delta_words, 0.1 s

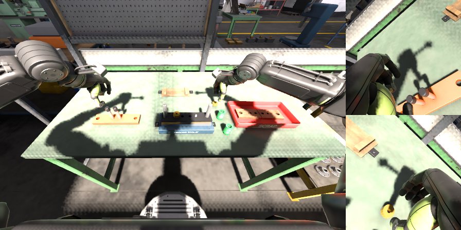R 228 370 468, 0 100 -1, -9 1 100, 42, tips 15 18 124, 21 75 125, 4 75 126, -12 75 122, -28 78 110. L -268 306 358, 0 100 0, 2 0 -100, 31, tips 16 -16 107, 16 -79 108, 6 -43 74, -10 -41 66, -22 -39 60. Base. Head 0 48. Camera 437, 0 74 67, 100 0 0

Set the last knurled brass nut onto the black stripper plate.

R down 7 close 3t500503500i500499500m500499500r500500500l500500500 L right 0 tipaway 0t500500500i500499500m500501500r500500500l500500500 B500500500 E500499
